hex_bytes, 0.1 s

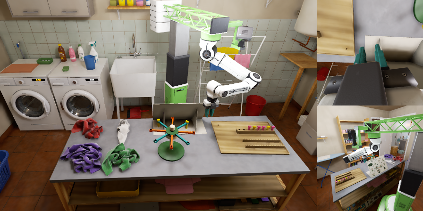R 362 860 1161, -1 100 0, -96 -1 -28, 26. Base. Camera 1074, 0 56 83, 100 0 0

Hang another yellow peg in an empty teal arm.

8626B58327FF7F06BDB98800800800
